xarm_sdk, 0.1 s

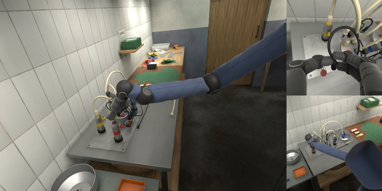R 986 -498 201, 31 -53 -79, -65 -73 23, 1, tips 0 -14 158, 15 4 159, -15 15 161. Base. Camera 883 288 701, -8 -88 -47, -98 15 -12
arm.set_servo_cartesian([986.5, -498.4, 200.9, 163.7, -34.4, -32.4])
arm.set_gripper_position(4)
arm.move_thumb(0.0, -13.9, 157.9)
arm.move_index(15.2, 3.9, 159.0)
arm.move_middle(-15.2, 14.7, 160.9)
base.move(0.0, 0.0, 0.0)

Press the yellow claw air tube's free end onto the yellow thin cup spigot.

arm.set_servo_cartesian([1018.1, -514.0, 212.2, 164.0, -41.3, -39.6])
arm.set_gripper_position(0)
arm.move_thumb(0.0, 6.3, 145.0)
arm.move_index(15.2, -11.6, 149.2)
arm.move_middle(-15.2, -5.1, 149.7)
base.move(-0.1, 0.0, 0.0)
